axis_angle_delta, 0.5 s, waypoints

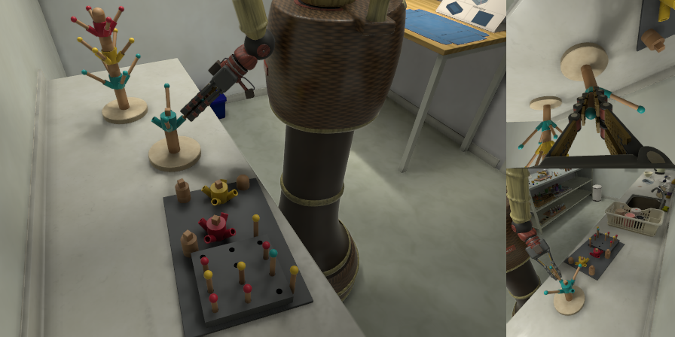R 439 92 158, 74 -1 -68, 21 95 21, 11. Base. Camera 385 1003 697, -11 -75 -65, -99 15 -1

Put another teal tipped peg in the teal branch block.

position: 0.2 0.0 0.4; rotation: 0.17 0.95 -0.25 3.2; gripper: 2.9
base: 0.0 0.0 0.0
